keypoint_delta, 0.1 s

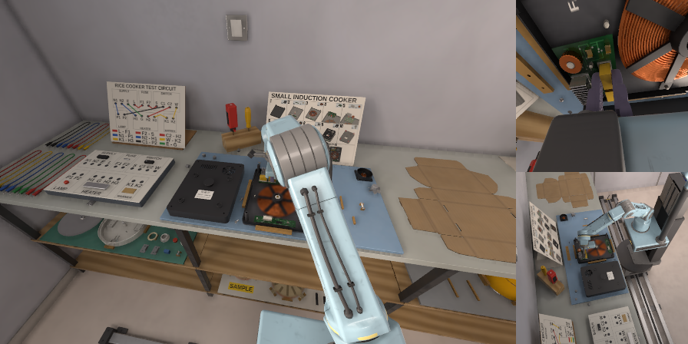R 60 549 590, 0 100 0, -16 0 -99, 13. Base. Camera 599, 0 67 74, 100 0 0

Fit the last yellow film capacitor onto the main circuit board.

R500497500498500487502500513
